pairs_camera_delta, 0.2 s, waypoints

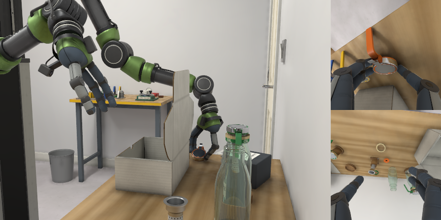R -135 -11 659, 43 90 3, 10 -8 99, 99, tips 0 -59 145, 12 58 147, -12 58 147. L 125 153 1166, -26 95 16, 65 30 -70, 48, tips 0 32 145, 12 -33 146, -12 -33 146. Base. Camera 362, 0 -99 -16

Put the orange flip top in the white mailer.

R: position x=+0 y=+0 z=+0 grip=+1 thumb thumb_x=+0 thumb_y=+0 thumb_z=+0 index index_x=+0 index_y=+0 index_z=+0 middle middle_x=+0 middle_y=+0 middle_z=+0 | L: position x=+2 y=-7 z=-1 grip=-15 thumb thumb_x=+0 thumb_y=-19 thumb_z=-5 index index_x=+0 index_y=+16 index_z=-3 middle middle_x=+0 middle_y=+16 middle_z=-3 | base forward=+0 left=+0 turn_left=+0.0
